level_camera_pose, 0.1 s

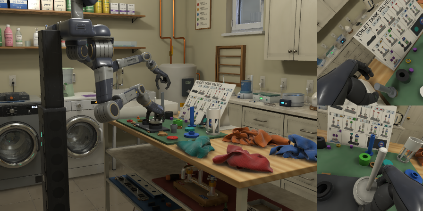R -19 383 1978, -7 91 41, 99 0 17, 51, tips 15 3 125, 15 92 125, 6 45 62, -10 43 56, -22 42 51. L 26 236 2409, 0 100 0, -99 0 -13, 40, tips 15 -20 124, 23 -74 125, 6 -74 125, -10 -40 66, -21 -39 59. Base. Camera 451, 0 15 99, 100 0 0
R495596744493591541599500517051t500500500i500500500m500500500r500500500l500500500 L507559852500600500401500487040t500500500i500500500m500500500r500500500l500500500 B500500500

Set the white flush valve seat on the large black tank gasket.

R495596744493591540598500518036t500508500i500490500m500499501 Lt500500499m501500500l500500499
